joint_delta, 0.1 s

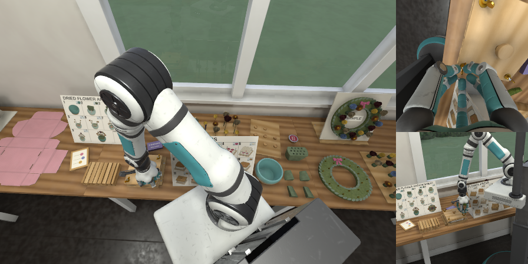R joints -30 34 131 0 15 103, 381 190 110, 0 0 -100, 30 -95 0, 20, tips 0 -17 147, 17 -6 147, 10 15 147, -10 15 147, -17 -6 146. Torso joints 807. Base. Camera 4 151 942, 49 -30 -82, -52 -86 0

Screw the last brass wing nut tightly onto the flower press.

R498502496499503242499t500500500i500500500m499500500r500500500l500500500 B500500500
